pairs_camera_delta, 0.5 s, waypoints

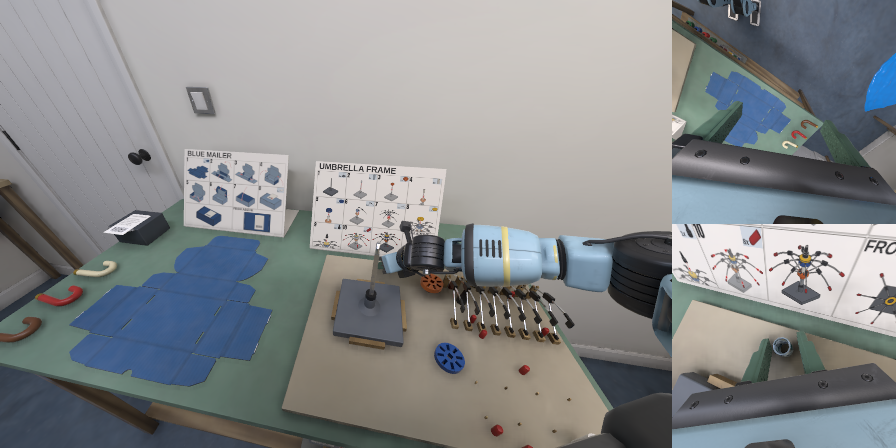R 156 123 691, -22 27 94, 94 -19 28, 36. L -513 7 100, 0 81 59, -98 12 -17, 110. Base. Head -12 36. Camera 1357, 0 -81 -59

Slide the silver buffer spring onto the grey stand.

R: position x=-1 y=+1 z=+1 rotation rx=-0.1 ry=+0.1 rz=+0.0 grip=-21 | L: position x=+0 y=+1 z=+1 rotation rx=-0.1 ry=+0.0 rz=+0.0
